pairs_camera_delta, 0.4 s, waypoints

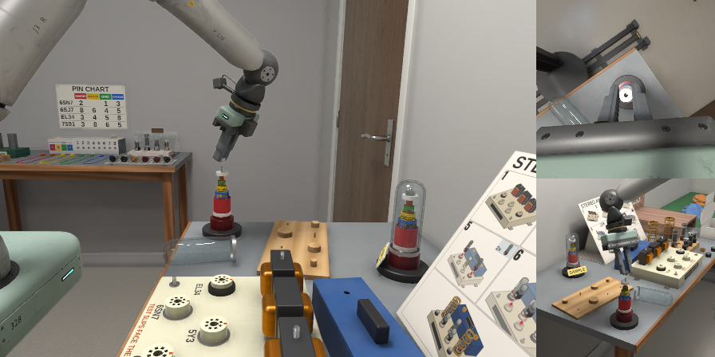R -112 -57 851, -43 81 40, 46 -18 87, 16. Camera 1125, 2 -98 -21

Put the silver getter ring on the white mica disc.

position x=+0 y=+14 z=+3 grip=-3
